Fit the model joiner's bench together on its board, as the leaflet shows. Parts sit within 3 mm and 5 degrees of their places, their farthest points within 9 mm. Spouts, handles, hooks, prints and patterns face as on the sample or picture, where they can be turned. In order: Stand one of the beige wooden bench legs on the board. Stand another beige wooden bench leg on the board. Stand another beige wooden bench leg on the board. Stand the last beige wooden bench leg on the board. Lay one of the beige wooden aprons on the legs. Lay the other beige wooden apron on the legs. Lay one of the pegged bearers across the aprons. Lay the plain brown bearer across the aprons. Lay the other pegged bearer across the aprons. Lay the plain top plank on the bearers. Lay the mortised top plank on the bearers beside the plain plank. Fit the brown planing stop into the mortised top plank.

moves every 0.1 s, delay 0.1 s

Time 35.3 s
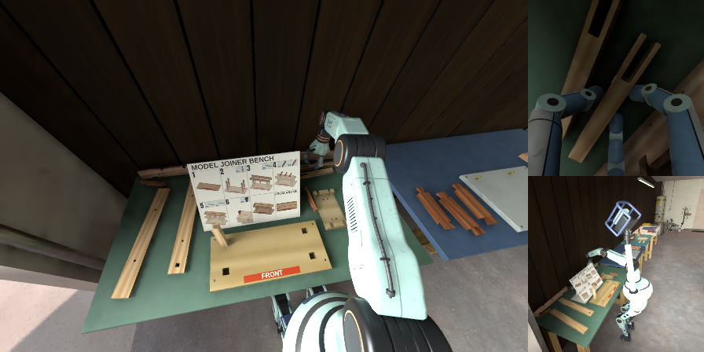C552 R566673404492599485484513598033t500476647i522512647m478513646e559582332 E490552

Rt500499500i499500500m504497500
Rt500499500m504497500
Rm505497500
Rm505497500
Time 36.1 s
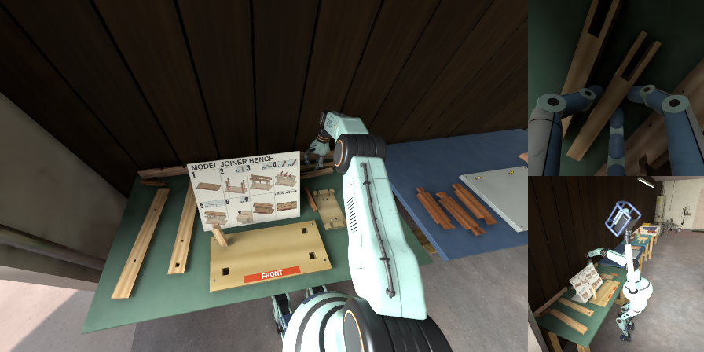C552 R566673404492599485484513598028t500474647i520512647m485510648e559581332 E490552

Rt500531483i467481475m531480473
Ri475483479m526480476
Rt500530483i479483482m522481479
Rt500529484
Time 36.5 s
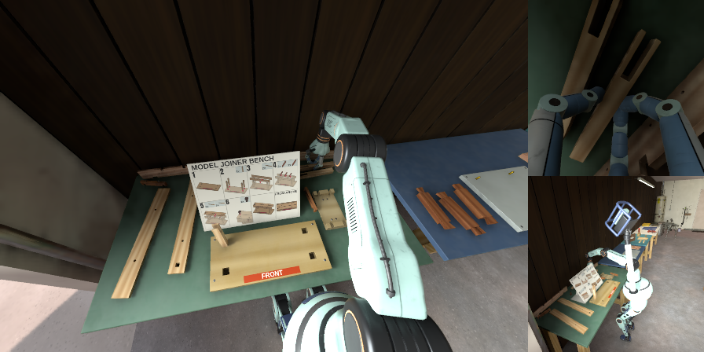C552 R566673404492599485484513598013t500478646i507509641m496509642e560581332 E490552

hold
R500498500
R500491500
R499482499
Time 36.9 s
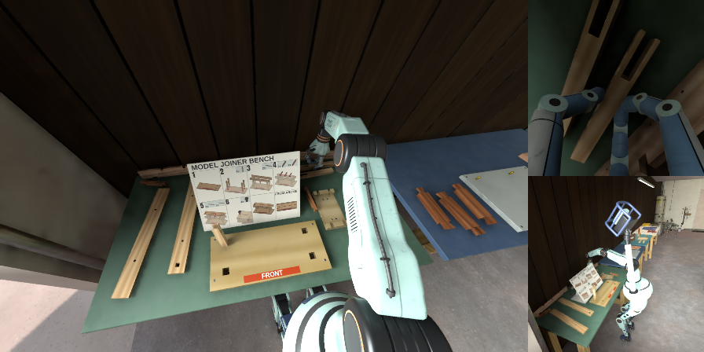C552 R566672404492599485484513598013t500478646i506510641m496510642e559581332 E490552

R499474493499500502500
R499470485498500505500
R499465476498500509500
R498463469497500511500
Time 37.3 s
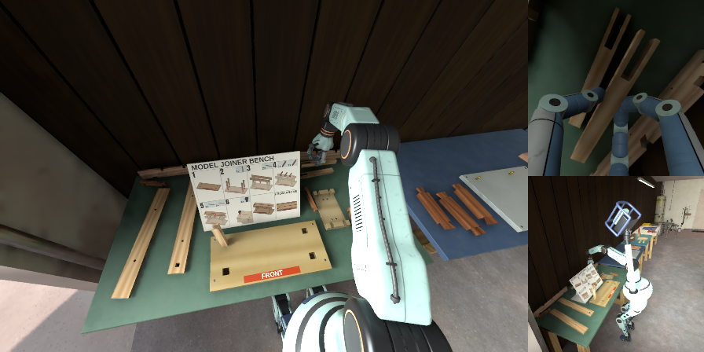C552 R565661399487598484483514598013t500478646i506510641m496510642e560572329 E490552

R498462464496500512500
R498461462496500513500
R498461461496500514500
R497460460496500514500
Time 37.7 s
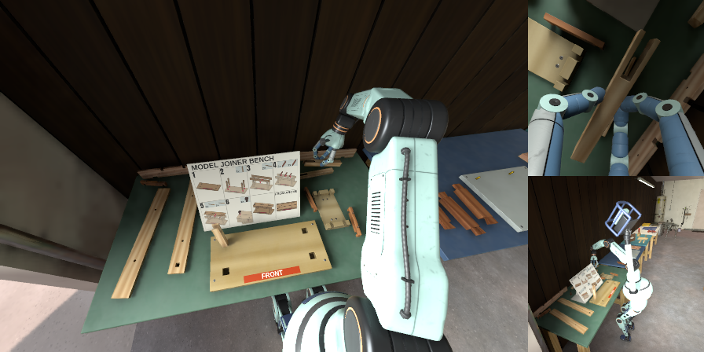C552 R564644384470593480481514597013t500478646i506510641m496510642e563552320 E490552

R496462460496500514500
R494464460496500513500
R489467458497500514500
R483471456497500514500
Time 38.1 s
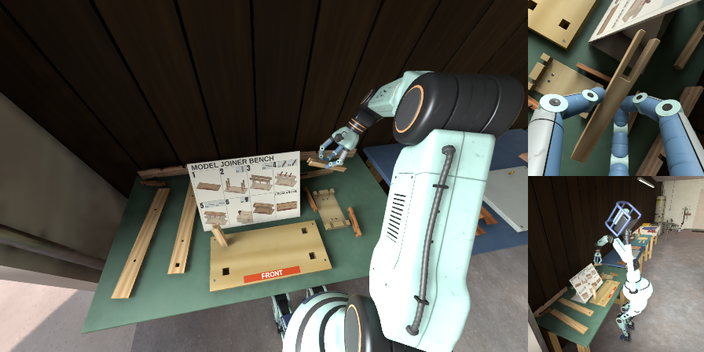C552 R561627366452585477479514597013t500478646i506510641m496510642e565537308 E490552

R477479456496500514500
R470486457496499514500
R465495461497499514500
R461503464497500513500
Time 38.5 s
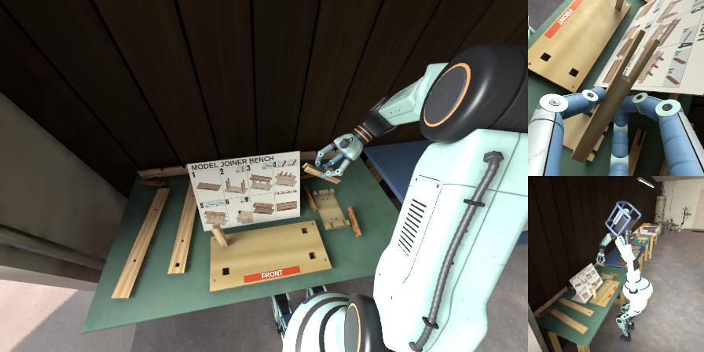C552 R549619348436572474476513596013t500478646i506510641m496510642e563526297 E490552

R458511467496500514500
R456517471497500514500
R456521475497501514500
R456523476497501514500
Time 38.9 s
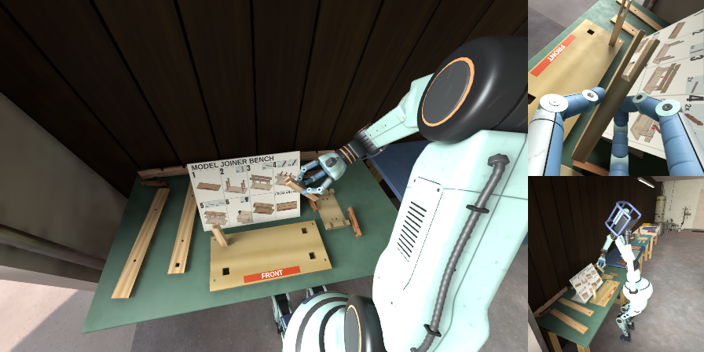C552 R530624334423557472474512596013t500478646i506510641m496510642e560524295 E490552

R455523475497501513500
R455522474498501513500
R456521472498501514500
R457518471498501514500
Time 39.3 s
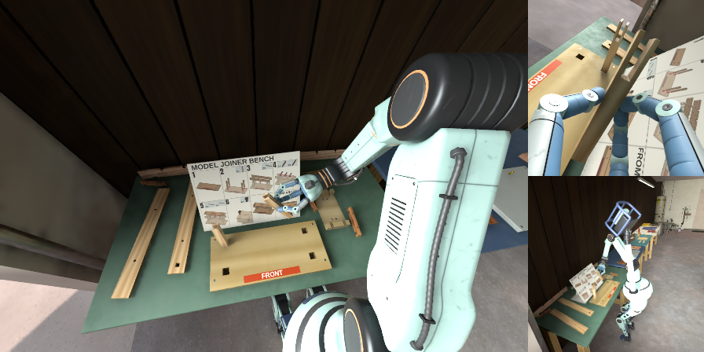C552 R510633323412539471473510596013t500478646i506510641m496510642e556529302 E490552

R458515469498501513500
R458512465498501513500
R459508463498501513500
R461504461498501513500
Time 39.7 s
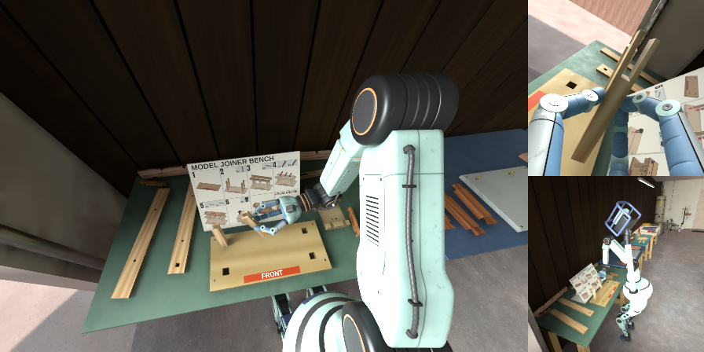C552 R491638309406520472473507596013t500478646i506510641m496510642e549538311 E490552

R464500460498501513500
R467498459498501513500
R471499462498501512500
R474501468498501510500
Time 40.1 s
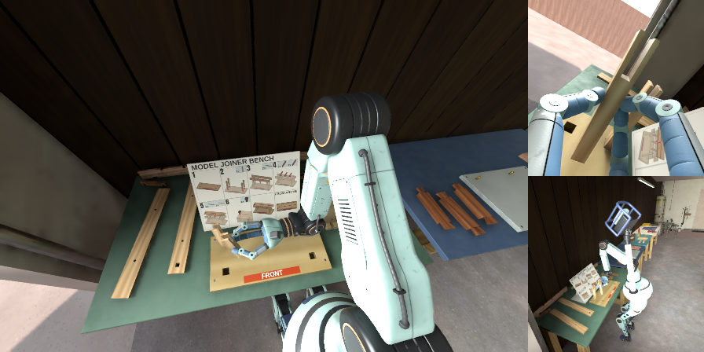C552 R476637291404501473473504596013t500478646i506510641m496510642e536548317 E490552

R480506475499501507500
R487511483499501505500
R494514492
R498515498500500501500
